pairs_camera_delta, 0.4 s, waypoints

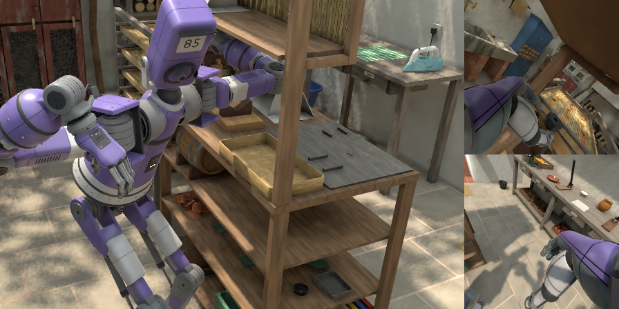R -275 55 1225, -9 75 65, 84 41 -35, 80, tips 15 -1 124, 21 95 125, 4 94 125, -12 95 122. L -120 -485 2243, 12 -17 98, 99 10 -11, 30, tips 14 -16 124, 15 -77 125, 6 -43 74, -10 -40 66. Base. Camera 864, 5 -90 -44

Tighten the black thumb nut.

R: position x=+0 y=+0 z=+0 rotation rx=+0.0 ry=-0.1 rz=+0.1 thumb thumb_x=+0 thumb_y=+0 thumb_z=+0 index index_x=+0 index_y=+0 index_z=+0 middle middle_x=+0 middle_y=+0 middle_z=+0 ring ring_x=+0 ring_y=+0 ring_z=+0 | L: position x=+5 y=-9 z=+22 rotation rx=+0.3 ry=-3.9 rz=-1.5 grip=-3 thumb thumb_x=+1 thumb_y=-4 thumb_z=+0 index index_x=+1 index_y=+2 index_z=+0 middle middle_x=+0 middle_y=+0 middle_z=-1 ring ring_x=+0 ring_y=+0 ring_z=+0 | base forward=+0 left=+0 turn_left=+0.0
